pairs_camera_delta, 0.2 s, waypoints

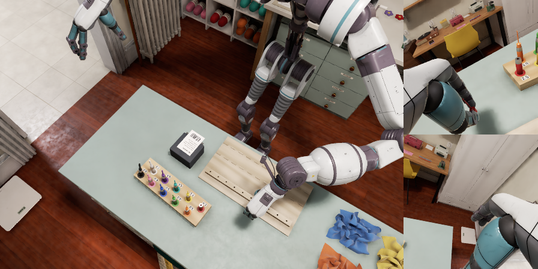R -320 -287 906, -1 48 88, -83 49 -28, 119, tips 21 -13 152, 30 130 154, 6 130 155. L 189 295 1117, -14 45 88, 59 -68 44, 0, tips 21 -44 153, 25 -70 155, 9 -55 80. Base. Camera 1242, 1 -49 -87

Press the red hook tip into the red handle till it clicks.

R: position x=+0 y=+0 z=+0 rotation rx=-0.1 ry=+0.0 rz=+0.0 thumb thumb_x=+0 thumb_y=+0 thumb_z=+0 middle middle_x=+0 middle_y=+0 middle_z=+0 | L: position x=-62 y=-8 z=-10 rotation rx=-0.4 ry=+0.2 rz=+1.0 thumb thumb_x=+2 thumb_y=-17 thumb_z=-6 index index_x=+2 index_y=+18 index_z=-7 middle middle_x=+0 middle_y=+0 middle_z=+0 | base forward=+0 left=+0 turn_left=+0.0
